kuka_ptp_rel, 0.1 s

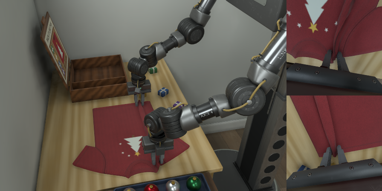R joints 22 1 -15 54 -24 -74 -53, 514 -173 774, 0 0 -100, 100 0 0, 20. L joints 27 8 -23 49 -45 -66 -30, 515 206 774, 0 0 -100, -100 0 0, 20. Torso joints 945. Base. Camera 696 912 1610, -15 -80 -58, -98 20 -2

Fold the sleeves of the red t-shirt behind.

R: GRIP(18.9)
L: GRIP(18.9)
